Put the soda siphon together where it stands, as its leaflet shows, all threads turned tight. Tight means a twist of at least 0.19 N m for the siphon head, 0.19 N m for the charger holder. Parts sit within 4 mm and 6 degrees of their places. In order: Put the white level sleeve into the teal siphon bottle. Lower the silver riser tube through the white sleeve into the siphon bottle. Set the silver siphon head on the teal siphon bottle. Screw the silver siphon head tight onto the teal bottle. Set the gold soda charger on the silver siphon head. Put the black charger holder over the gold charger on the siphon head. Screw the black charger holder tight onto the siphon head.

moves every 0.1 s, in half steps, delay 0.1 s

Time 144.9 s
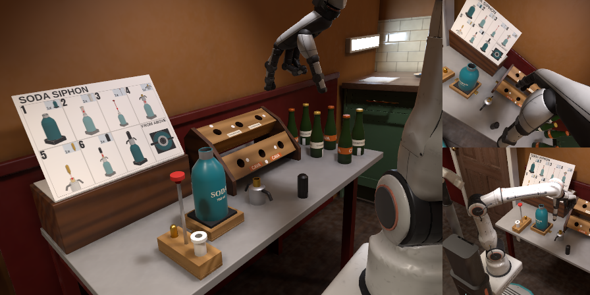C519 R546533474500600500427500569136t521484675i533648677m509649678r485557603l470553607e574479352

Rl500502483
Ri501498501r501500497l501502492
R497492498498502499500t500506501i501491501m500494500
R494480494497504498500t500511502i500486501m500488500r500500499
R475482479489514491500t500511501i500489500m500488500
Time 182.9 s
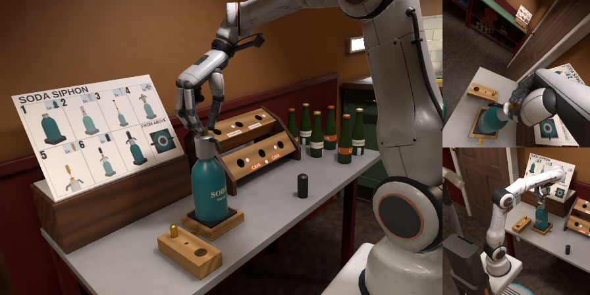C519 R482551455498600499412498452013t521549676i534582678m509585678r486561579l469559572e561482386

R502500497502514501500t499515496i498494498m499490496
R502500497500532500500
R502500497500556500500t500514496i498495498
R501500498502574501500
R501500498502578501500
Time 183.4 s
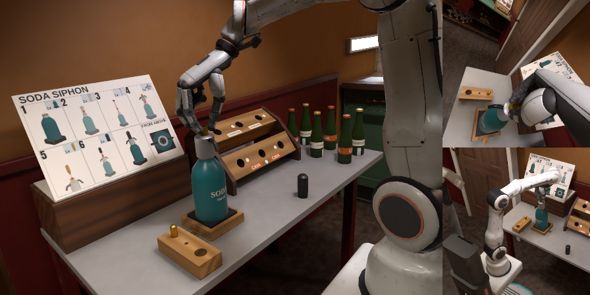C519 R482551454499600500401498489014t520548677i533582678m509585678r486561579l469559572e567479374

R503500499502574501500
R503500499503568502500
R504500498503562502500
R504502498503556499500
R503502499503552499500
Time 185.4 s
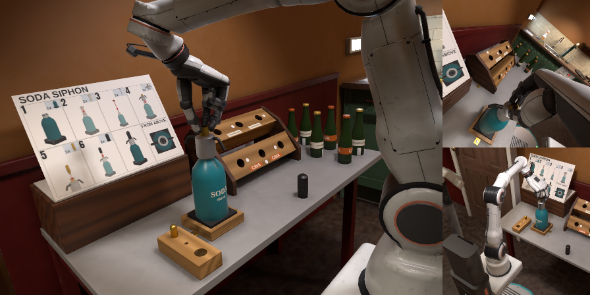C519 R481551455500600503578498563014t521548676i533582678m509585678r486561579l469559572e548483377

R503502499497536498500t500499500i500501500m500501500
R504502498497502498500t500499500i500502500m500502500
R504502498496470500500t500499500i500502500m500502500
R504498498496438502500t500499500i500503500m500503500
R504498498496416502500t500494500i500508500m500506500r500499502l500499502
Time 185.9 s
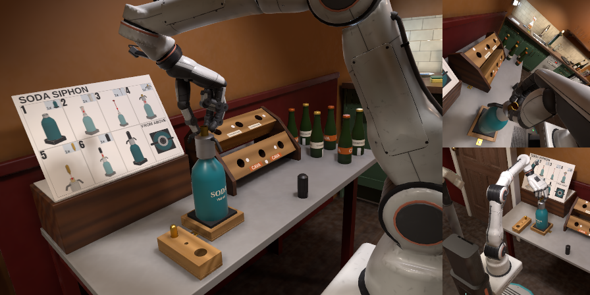C519 R481552455501600501573499568021t521545677i534585678m509588678r486561579l469559572e550483377

R504496498495406504500t500494500r501495505l501496504
R503498499495404504500t500496500r500499507l500499506
R503496499495406504500r500499505l501499504
R502496497496408502500t500501500r499502506l501499508
R501496498498416503500
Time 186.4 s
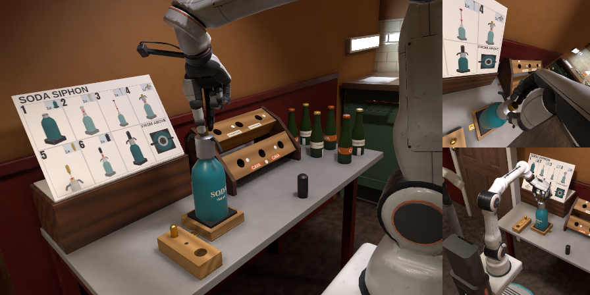C519 R481552455502600495495505600032t521540677i534593678m509593678r486559587l469556580e571478365

R503498499498426503500r500500503l501499504
R502496501499434502500r500499502l501500502
R502496501499438502500r500499502
R502496501497440501500r500499502
R502496501497440501500
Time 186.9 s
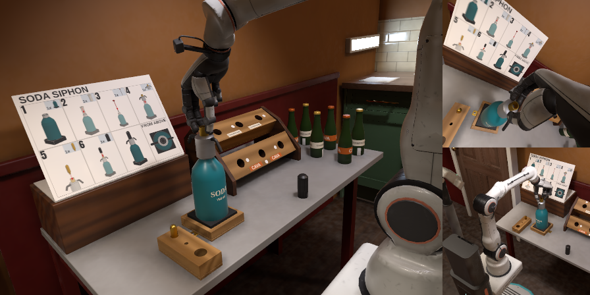C519 R482552455506600495438508578031t521540677i534593678m509593678r486558592l470555585e575478362

R500498500497440501500r500499501
R500498500498440499500r500499501
R500498500498438499500
R498498499497434498500
R498498499497430498500
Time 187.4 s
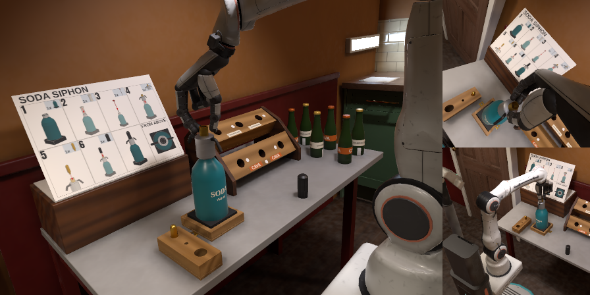C519 R482552455511599498406511531031t521540677i534593678m509593678r486557594l470555585e570478368

R498498499498426496500
R501498498498422496500
R499498497498418496500
R499498497499416494500t500504500i500497500m500496500
R501500498500414496500t500506500i500495500m500494500
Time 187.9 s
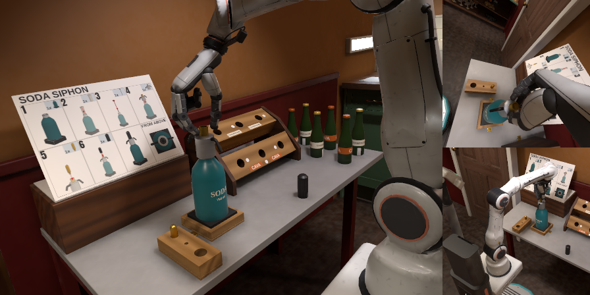C519 R482551455514599508410516460029t521541677i534592678m509592678r486557594l470555585e560482383

R501500498500418496500t500506500i500495500m500494500
R501498498499438497500t500506500i500495500m500494500
R499498497498462496500t500505500i500495500m500499500
R502498497498482496500t500500499i500495500
R501498498498494499500i500494500m500501499
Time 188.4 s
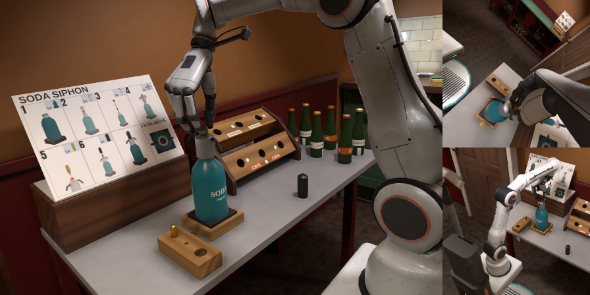C519 R482551455511598515439518423018t522546678i534584678m509587679r486557594l470555585e553486391

R501498498t500503499i500499500m500498499
Rt500510498i499498499m500495498r500500499l500500499
R501500498500504500500t501513497i499497498m500494498r500500496l501500496
R501498498500514500500t500511498m500496499r500500496
R501498498500530500500t500512497m500495499r500500496l501501496
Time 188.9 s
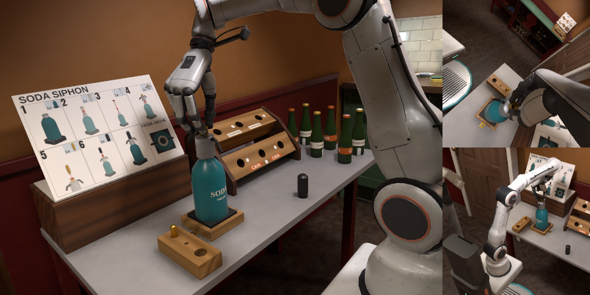C519 R482551455511598514436518425016t522547677i534582678m509586678r486557590l470556582e553485391

R500498500500556500500t501513497i499496499m500494498r500500496l501501496
R500498500502576501500t502515496i499496499m500493497r500501496
R500498500501582503500t503516495i499495498r500501496l500501497
R502498501502584504500t503517495i499494498m499491496r500501496l500501497
R502498501503582502500t504517495r499501496l500501497
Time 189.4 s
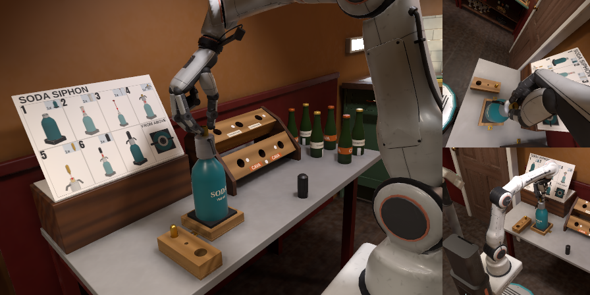C519 R481552455518598503404518480015t520548677i534582678m509587678r486558584l470557576e561481381

R502498501503578502500i498494498r499501496l500501497
R502500501503576502500t504516495
R503498502503574502500r500502498l500501498
R503498502503570499500
R503498502503568499500
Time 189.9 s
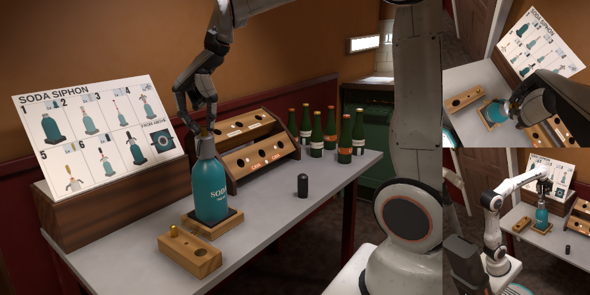C519 R481552455515598491414517547015t521549677i534583678m508587678r486560580l469559573e568479369

R503498502503568499500
R506498502503568499500r499501499
R506500502503568499500
R504500500500568500500
R506500499500574500500
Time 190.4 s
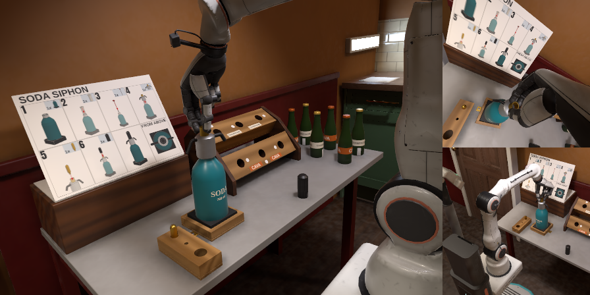C519 R481552455506599485459517590015t522549677i534583678m508587678r485561579l469559572e571478366

R507500500499582497500
R507500500499588497500t502515496i498492498m500490496r500501500
R504500500498596499500
R506500499498602499500
R506500499498606499500
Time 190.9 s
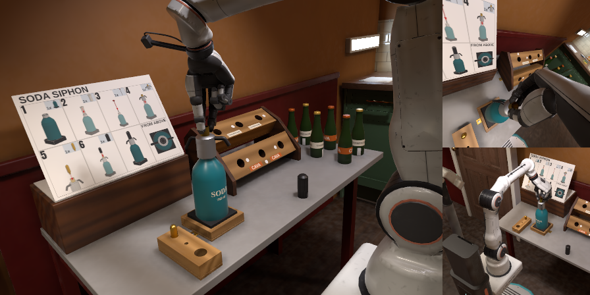C519 R482551455491599486541517590015t522548677i534582678m509586678r486561579l469559572e562479371

R506500499497606498500
R504500498497606498500
R503500495496604500500
R503500495496600500500
R502500497496588500500t501511497i499496498m500494498
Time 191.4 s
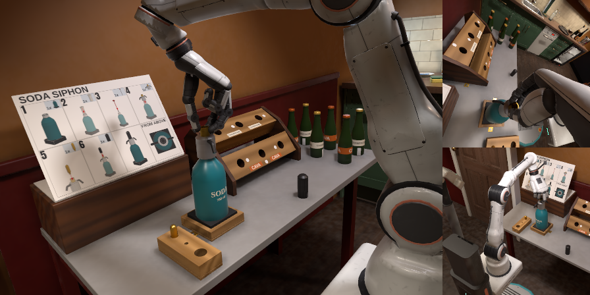C519 R482551455483598500597517515015t521548677i533582678m509586678r486561579l469559572e545486384

R502500497496562502500t500502500i500499500m500499500
R502500497496532502500t500499500i500501500m500501500
R504500498497500501500t500499500i500501500m500501500
R501500498498470499500t500499500i500502500m500502500
R503500499498436499500t500499499i500502500m500503500
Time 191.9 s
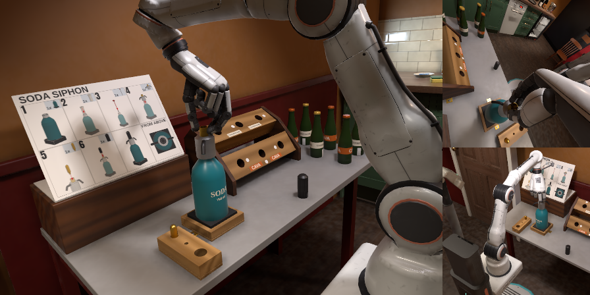C519 R482552455483598502598517495021t522544678i534584678m509587678r486561579l469559572e542488387

R502498501498412499500t500495499i499508500m500507500r500499502l500499502
R501498503500398500500t500494499i499509500m500505500r500500505l501496504
R498496503502392501500t500496500i500506500m500502500r500498505l500499506
R499496502502392501500t499500500r500497509l501499504
R499496502502392501500t500501500
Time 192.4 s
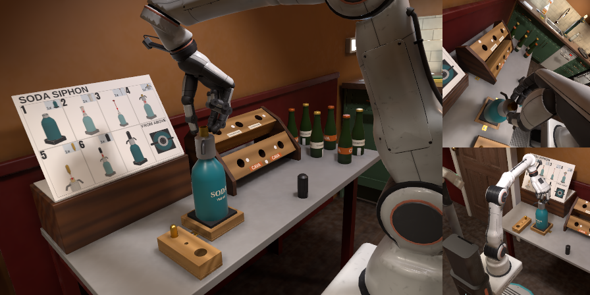C519 R482552455489599487565517574033t521539677i533593678m509593678r486558586l469557578e556481376

R498498499502390501500i500499500r500501505l502498505
R498498499502394501500t500501500r500500503l501498504
R498496499502402504500r500500503l501499504
R498496499502410504500l500500502
R498496499502418504500r500499501l500501502
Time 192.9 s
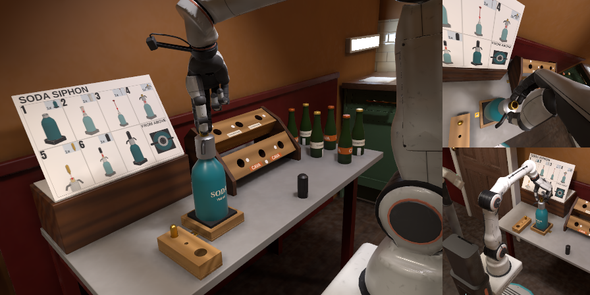C519 R482552455505598483477518596031t521540677i533592678m509592678r486558593l470555583e569478367

R498496499502426504500
R500496500502430504500
R500498500501432503500
R500498500501432503500
R498498499501432503500
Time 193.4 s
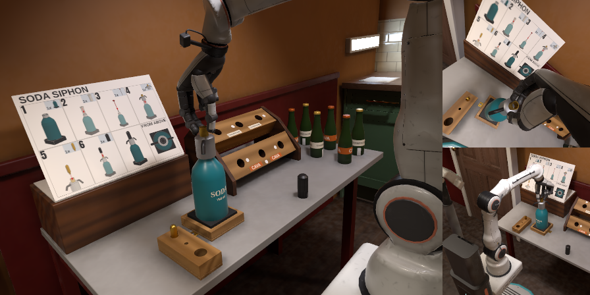C519 R482552455515598490423518562031t521540677i533592678m509592678r486557594l470556585e569478368

R501498498501432503500
R501498498499430502500
R501498498499428502500
R498498499499424502500
R501498498499420502500
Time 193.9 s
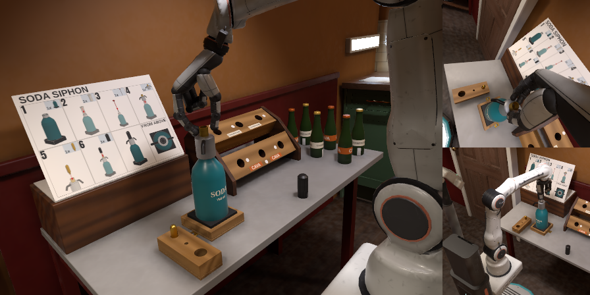C519 R482552455518598501402518501031t521540677i533592678m509592678r486557594l470556585e564480376

R501500498500418500500
R501500498498416499500t500505500i500495500m500495500
R501498498498416499500t500506500i500494500m500494500
R503498499498422499500t500506500i500494500m500494500
R501500498498442499500t500505500i500494500m500494500
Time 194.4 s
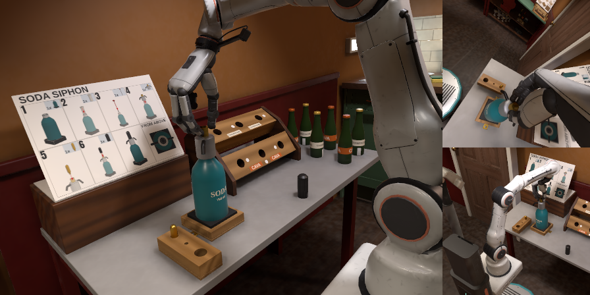C519 R482552455512598514428518433020t522546677i533587678m509587678r486557594l470556585e555484388

R501500498497464498500t500500499i500494500m500499500
Rt500500499i500493499
R503500499498496499500t500505499i500498499m500497499
Rt500511498i499498499m500494498r500501497l501500498
Rt500514497i499497498m500492497r500500496l501501496
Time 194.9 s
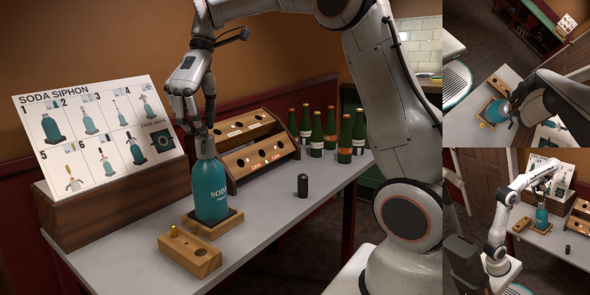C519 R481552455510598514440518422016t522546677i534582678m509585679r486557593l470556584e552486392

Ri499496498r500500496
R501498498t500512497r500500496l501501496
R501498498500512500500i499496499r500500496l501501497
R500498500500526500500r500501496l500501497
R500498500502548501500r500501496l500500497
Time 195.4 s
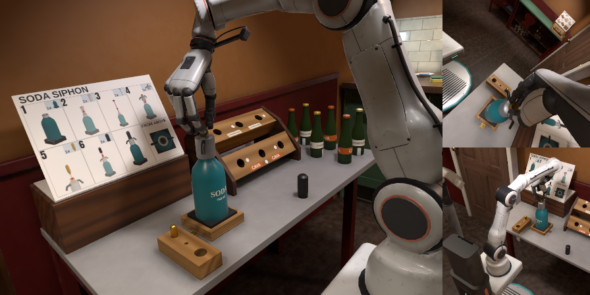C519 R481552455512598513433518428015t522547677i534581678m509585678r486557586l470557578e553485391

R502498501502570501500r500501496l500501497
R501498503502582501500t501513496i499496499m500492497r500501496l500501497
R501498503502584501500t502515496i499495498m499490496r499501497l500501497
R503498502503582502500t502516495i499494498m499489496r499501497l500501497
R503498502503580502500r499502498
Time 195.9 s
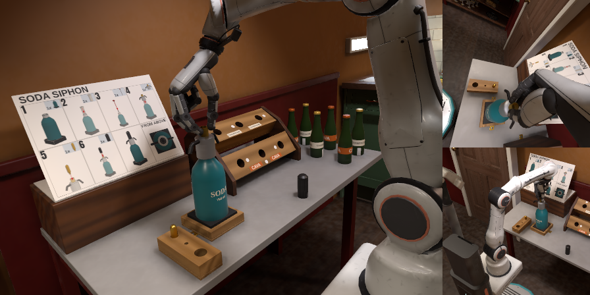C519 R481552455518598501402518490015t521548677i534581678m509586679r486559581l469559573e562480379

R503498502503578502500
R503500502503574502500m500489495r500502499
R506498502504570500500
R506498502503568499500
R506498502503568499500
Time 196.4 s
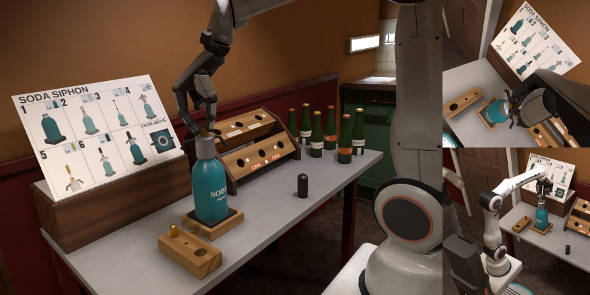C519 R481552455514599490418517555015t522548676i534582678m509586679r486561579l469559572e569478368

R506500502501568498500
R504500500501568498500
R504500500501568498500
R507500500501572498500
R507500500499578497500
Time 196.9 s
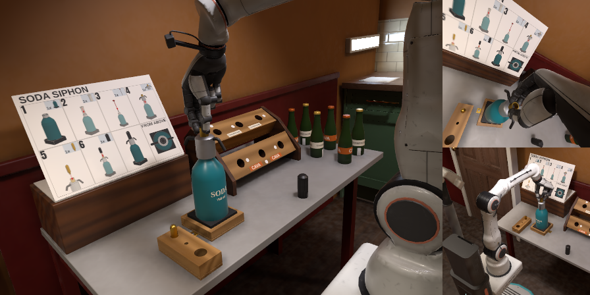C519 R481552455504599484468516593014t522548676i534582678m509586679r486561579l469559572e570478366

R507500500499586497500
R507500500499594497500
R506500499498602499500
R506500499498606499500
R505500496497608498500
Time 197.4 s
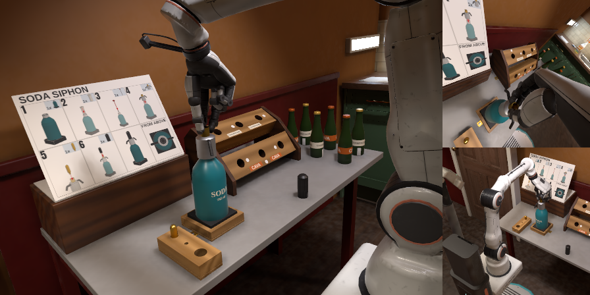C519 R482552455489599487554516583015t522548677i534581678m509586678r486561579l469559572e560480373

R505500496496606500500
R505500496496604500500
R503500495496602500500
R500500496496594500500t501512497i499496499m499491497
R500500496497570501500t500505499i500498500m500496499
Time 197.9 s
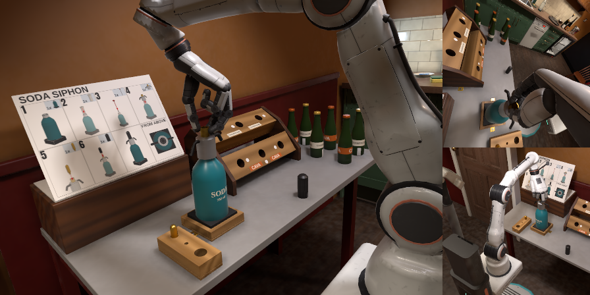C519 R482552455483599502598517503015t522548677i534581678m509586678r486561579l469559572e543487386

R500500496497544501500t500499500i500501500m500501500
R502500497496508502500t500499500
R503500499497478501500t500498500i500502500m500502500
R503498499497444501500i500502500m500503500
R502498501500418500500t499497500i500506500m500505500r500499501l500499501
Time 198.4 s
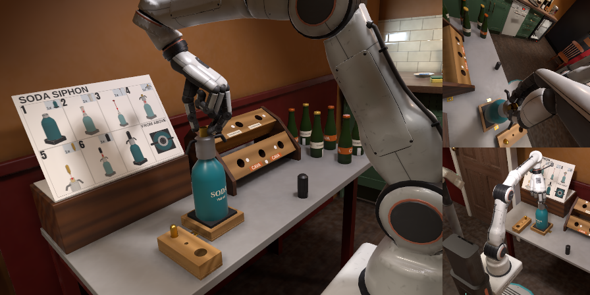C519 R482552455483599500598517503021t523544677i535584678m509588679r486561579l469559572e543487386

R502498501500402500500t499495499i500510499m500505499r500498506l501498505
R499498502500394500500t499495499i499508500r500498505l500498504
R498496503502390501500t499499500i499504500r500498509l501498508
R499496502502390501500l500499505
R498496499502390501500i500499500r500499506l501500504
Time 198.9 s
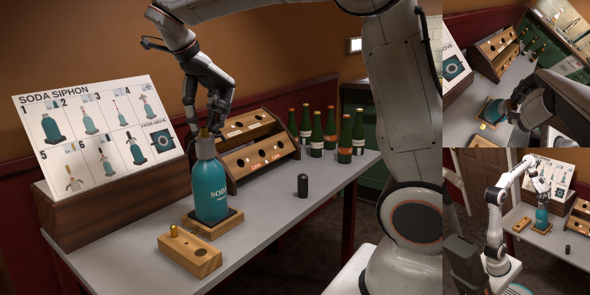C519 R482552455491598485554518582032t521540677i533593678m509593678r486557589l469556580e558480374

R498498499503392502500l501500502
R498496499503398502500r500500503l501500502
R498496499502406504500l500500502
R498496499502414504500l500500502
R500498500502424504500l500499502
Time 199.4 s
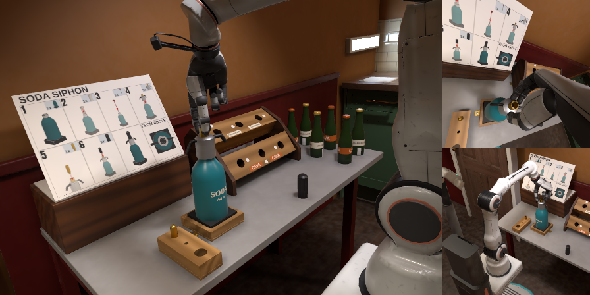C519 R482552455507598483468518593031t521540677i534593678m509593678r486557593l469556584e569478367

R498496499502428504500
R498498499501430503500
R500498500501432503500
R500498500501434503500
R500498500501432503500
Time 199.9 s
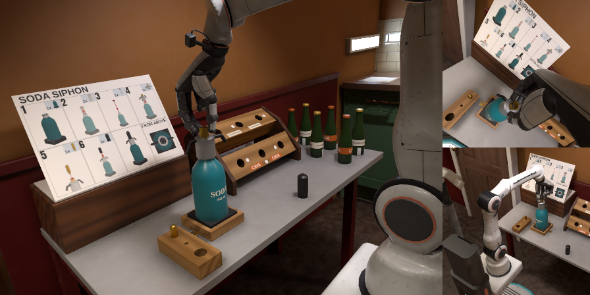C519 R482552455515598491418518555031t521540677i534593678m509593678r486557594l469555585e569478368

R501498498501430503500
R501498498501428503500
R501498498500424500500
R501498498500422500500
R501500498497418501500
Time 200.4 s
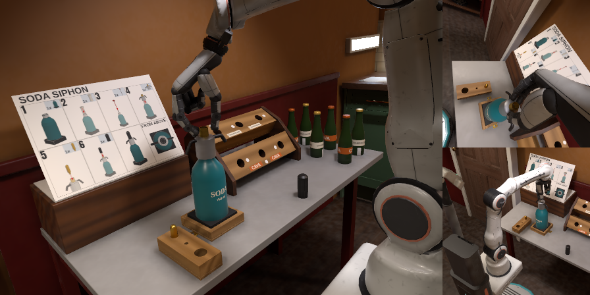C519 R482552455518598503402518491031t521540677i534593678m509593678r486557594l469555585e563480377

R501498498497416501500t500504499i500497500m500498500
R501500498498416499500t500506499i500495500m500495500
R501500498498416499500t500505500i500495500
R501500498498436499500t500503500i500495500m500495500
R503500499498458499500t500498500i500495500m500495500
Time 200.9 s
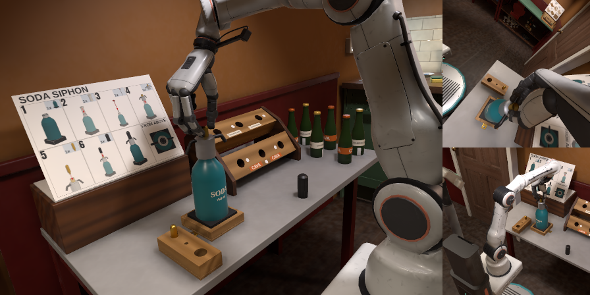C519 R482552455511598514433518428021t521545677i534587678m509587678r486557594l469555585e554485390

R503498499498478499500i500495500m500495500
Ri500495500m500501500
R502500501i500495500m500501500
Rt500502499i500499499m500497499
Rt501508498i499497498m500494498r500500498l501501497
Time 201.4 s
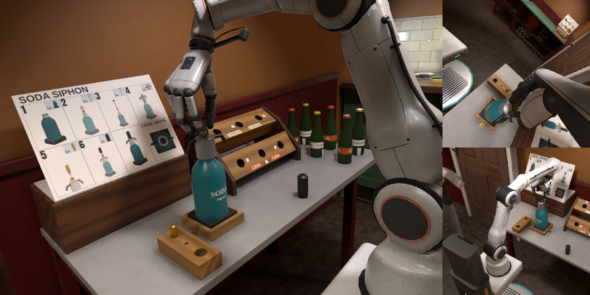C519 R481552455510598514441518421019t521543676i534581678m509586678r486557594l469555585e552486392

Rt501513497i498495497m500492497r500500496l501501496
R503498499500508500500t501514497i498493498m499492497r500500496
R503498499500520500500t501514497i499493498m499491497r500500496l501501496
R502498501502540501500t501515496i499493498r500500496
R501498503502566501500t502516495i499493497m500490496r500500496l501501497
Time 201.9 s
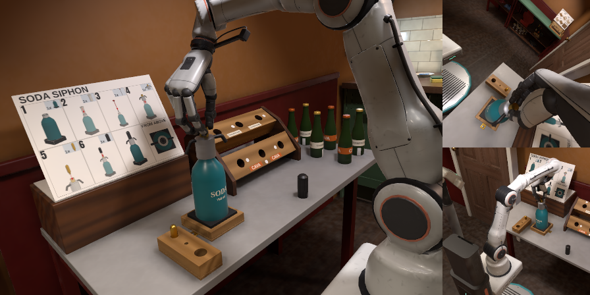C519 R481552455513598512429518432015t521546676i534580677m509585678r486557588l470557579e554485390

R501498503502582501500t502518494i498492497m500489495r500501496l500501497
R501498503502584501500t502520493i498491496m499487494r500501496l500501497
R503498502503584502500t502521493i498490497m499486494r499501496l500501497
R503498502503582502500r499501497l500501497
R503498502503578502500r499501497
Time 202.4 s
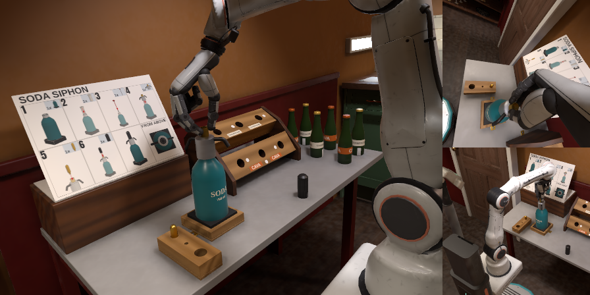C519 R481552455518598499402518500014t521547676i534580677m509585678r486558582l470559574e563480377

R505498503504574500500
R506498502503572499500t503521493r500502499l500500499
R504500500503570499500
R504500500503568499500
R507500500503568499500
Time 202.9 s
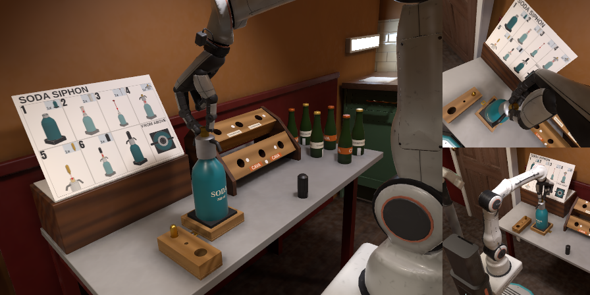C519 R481552455513599489423517562014t521547676i534580678m509585678r486560580l469559573e570478367

R507500500501566498500
R506500502501568498500
R504500500501572498500
R506500499499576497500
R507500500499582497500
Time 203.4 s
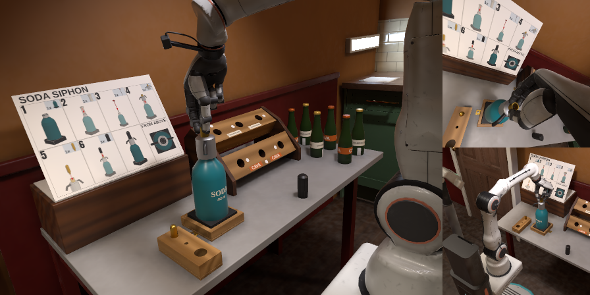C519 R481552455503599484478516596014t521547676i534580678m509585678r486560580l469559572e570478366

R507500500498590499500
R507500497498600499500
R507500497497606498500
R506500499497606498500
R504500498497606498500
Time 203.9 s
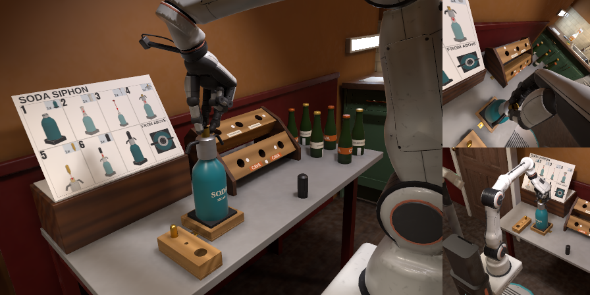C519 R482552455488599489564517575014t521547676i534579678m509585678r486560580l469559572e557480374

R503500495496606500500
R503500495496602500500
R502500494496598500500t502520494i498492497r499501499
R500500496496578502500t501510497i499496498m500494497r500501500
R500500496496552502500t500499500i500501500m500501500r500499500
